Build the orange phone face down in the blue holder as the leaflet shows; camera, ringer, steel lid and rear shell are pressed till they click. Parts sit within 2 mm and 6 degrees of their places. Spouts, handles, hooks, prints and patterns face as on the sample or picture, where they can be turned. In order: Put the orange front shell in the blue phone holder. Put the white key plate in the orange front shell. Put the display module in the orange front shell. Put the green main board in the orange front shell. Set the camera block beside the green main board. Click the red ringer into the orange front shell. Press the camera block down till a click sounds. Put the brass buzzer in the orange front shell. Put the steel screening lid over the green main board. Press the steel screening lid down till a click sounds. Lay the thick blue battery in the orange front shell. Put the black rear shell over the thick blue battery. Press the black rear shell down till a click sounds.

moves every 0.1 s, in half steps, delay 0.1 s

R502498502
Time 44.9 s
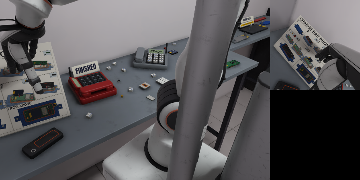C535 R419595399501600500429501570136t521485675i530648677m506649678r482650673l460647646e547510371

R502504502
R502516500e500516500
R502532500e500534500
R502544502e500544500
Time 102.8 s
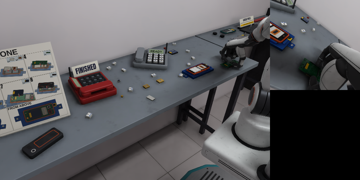C535 R640655544500600500449500586022t523537654i524598656m509562600r486557590l470556581e632536436

Rm500500496r500501496l500501497
Rm500500496r500501496l500501497
R498492498m500500496r500501496l500501497
R498478498m500500496r499501496l500501497
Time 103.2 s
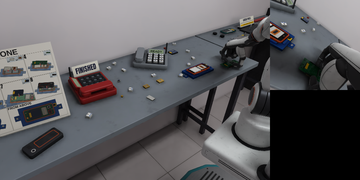C535 R640655544500600499449501586022t524537654i524598656m509562594r486558584l470558576e632536436

R485468493
R458466483500498500500t500504499i501495499m500501498r499502498
R432470473500496500500t500503499i501496499m500501501r500502501l501499501
R415476464500496500500m500500503r500501503l501499502
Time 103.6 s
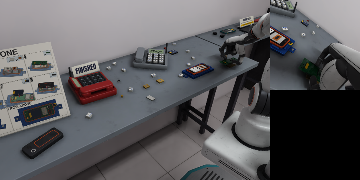C535 R636650542500600500448500586022t524537655i524598656m509563591r486559581l469559573e629535431

R404484460500496502500m500499504r500500504l501499503
R400490458500494502500
R400494458500494502500m500500503r500499502l500499502
R402498460500494502500
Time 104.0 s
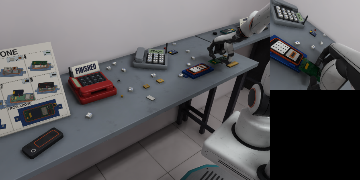C535 R613646533500600500445500583022t524536655i524598656m509562594r486559585l470558577e624534416

R404500462
R408502463498496502500
R424506468498496502500
R443510477500496502500
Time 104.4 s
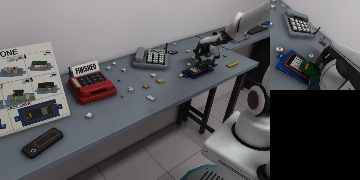C535 R593646525501600500442501582023t524536655i524598656m509563596r486559585l469557577e625534409

R467508485
R487504494
R498500498
hold
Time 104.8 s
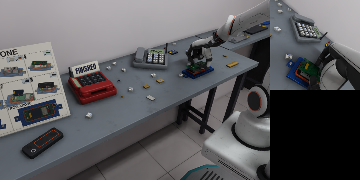C535 R587648522501600500441500581023t524536655i524598656m509563596r486559585l469557577e626534409

hold
R502500500
R506504499
R508506497502500498500
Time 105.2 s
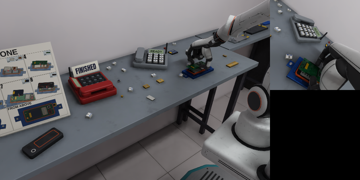C535 R587648522500600500441500581023t524536655i524598656m509563596r486559585l469557577e626534409

R508504497
R506504497502500498500
R506506499502500498500
R502508498502500498500
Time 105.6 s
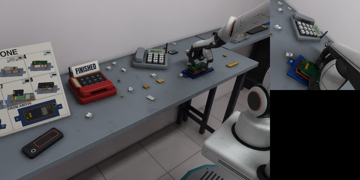C535 R588650522502600501441500581023t524536655i524598656m509563596r486559585l469557577e626534408

R500508498
R500508500
R502510500
R502512500
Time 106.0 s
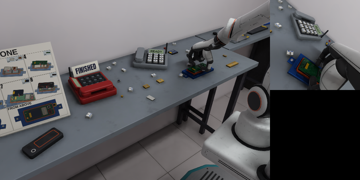C535 R588651522502600502441500581023t524536655i524598656m509563596r486559585l469557577e626534409

R500498498
hold
hold
hold
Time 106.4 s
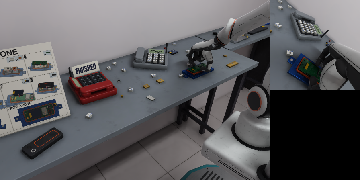C535 R588651522502600502441500581023t523536654i524597656m509563596r486559585l469557577e626534409

hold
hold
R500502498
Rt500503499i500497499
Rt500501500i500499500
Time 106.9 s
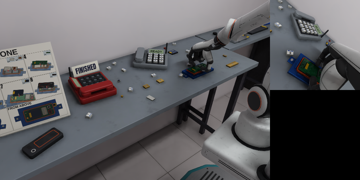C535 R588651522502600502441500581023t523536654i524597656m509563596r486559585l469557577e626534409

R500502498t500499500i500501500
Rt500499500i500502500
Rt500498500i500502500
Rt500497500i500502501
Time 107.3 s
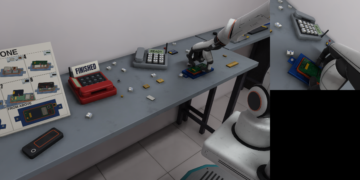C535 R588651521502600502441500581024t523535655i524599655m509563596r486559585l469557577e626534409

Ri500502501
Ri500503501
hold
hold
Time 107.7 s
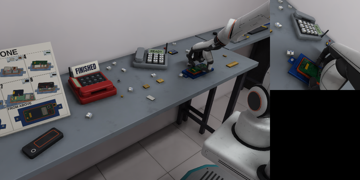C535 R588651521502600502441500581028t523532655i524601656m509563596r486559585l469557577e626534409

Rm500500501r500500501l500500501
Ri499500500m500500502r500500502
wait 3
R502500500i500499501
hold
R502500500
Ri501500500
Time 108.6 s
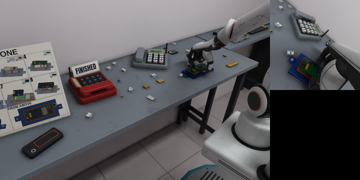C535 R588651521502600502441500581028t523532655i523600657m509563598r486559587l469557579e626534409

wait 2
R500488498
R493474497
R468472491500504500500i499500500m500499502r500499502l501500502
R440482484498508500500t501505500i500497500m500499507r500499507l501499506
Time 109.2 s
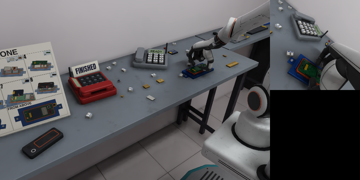C535 R588649521502600502441500581028t523532655i524601656m509563598r486559587l469557579e626534407

R426492480500508500500t501511500i500492500r500499506
R423498479500508500500t501513500i501488500
R423500477500510502500t500501500i500499500
R423500477500510502500t500499499i500499499m500500499r500500499l501500499
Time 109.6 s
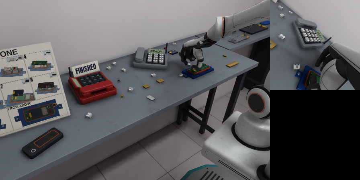C535 R574647517503600501446501584014t524542655i524593657m509561605r486557594l469556584e629534406

R425502476498510502500t500497500i501496500m500500501r499500500l501500500
R423502477499510504500t500502500i500495500r500500501
R419504475501510504500t500504500i500495500r500500501
R414504474500510502500t500505500i500497500
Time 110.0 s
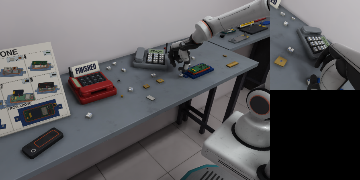C535 R557647512503600501453501588013t524541655i525589657m509561605r486557594l470556584e629534411

R406506471498512502500
R400504472499512504500t500503500
R400504471499512504500t500500499i500498499m500501499r500500499
R399506469498512502500t500498500i500499500m500501500r500500499
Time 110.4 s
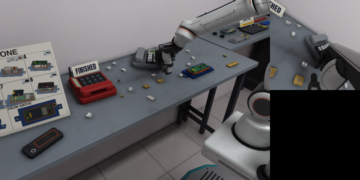C535 R533649505502600501462500593007t524546655i525587657m509561605r486557594l470556584e619534421

R400506471498512502500t500499500i500499500
R402504470501512504500t501504499i501497499m500500498r500500498l500500499
R402504470501512504500t500502500i500501500m500500501r500500501l500500501
R402504470498512502500i500501500r500500501l500500501
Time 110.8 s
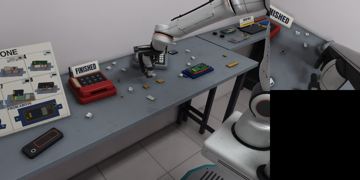C535 R511650499501600501472500596005t525547654i526585656m509562604r486557593l470556584e603537427

R408506473498510502500
R419504475500508502500
R436502481500506502500
R459500487498504502500
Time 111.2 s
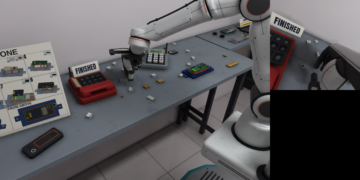C535 R491651493502600500479500598006t524547654i525587656m509562606r486557594l470556585e589542429

R483498493
hold
R504498501500500502500
hold
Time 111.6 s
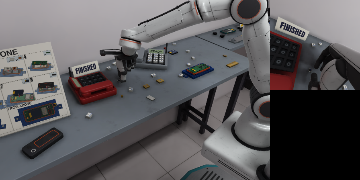C535 R487651492501600500481500598006t524547654i525587656m509562606r486557594l470556585e587543429

hold
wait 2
R502496500
hold
R504496501
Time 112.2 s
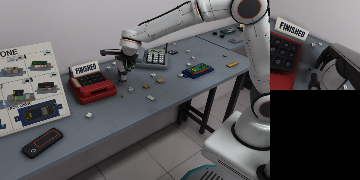C535 R487651492501600500481500598006t524547654i525587656m509562606r486557594l470556585e587543429

hold
hold
hold
R500500500
R496502501
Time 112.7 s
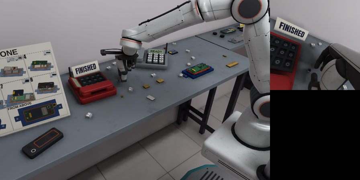C535 R487651492501600500481500598006t524547654i525587656m509562606r486557594l470556585e587543430

R494504501
R494504501
R494504501
R494504501
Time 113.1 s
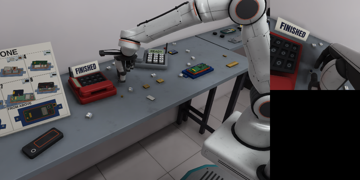C535 R485653492501600500481500598006t524547654i525587656m509562606r486557594l470556585e585544430

R496504501500498502500
R496506501
R500506502
R502508500
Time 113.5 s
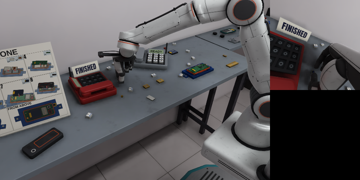C535 R484654493500600500480500598006t524547654i525587656m509562606r486557594l470556585e584545431

R502508500
R502508500
R502508500
R504508499
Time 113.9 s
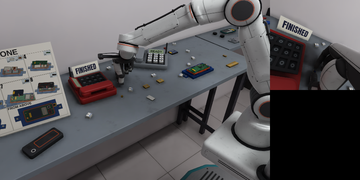C535 R484657493500600500480500598006t524547654i525587656m509562606r486557594l470556585e583545431

R504508499
R504496499
hold
Ri499500501
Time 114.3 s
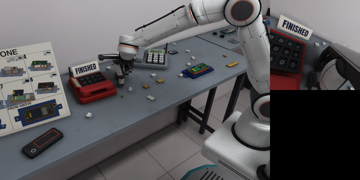C535 R484657493500600500480500598006t524547654i525586656m509562606r486557594l470556585e583545431

hold
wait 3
R502496502t500503500i500497500
Rt500505500i501495500
Ri501495500
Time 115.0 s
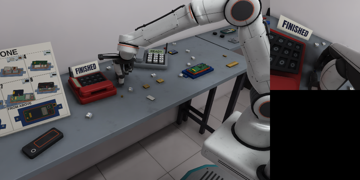C535 R484657493500600500480500598002t524549654i525584657m509562606r486557594l470556585e583545431

Rt500503501i501495500
Rt500503500i500495500
Rt500503500i500495500
Rt500500499i500498499m499500499r500500499l500500499
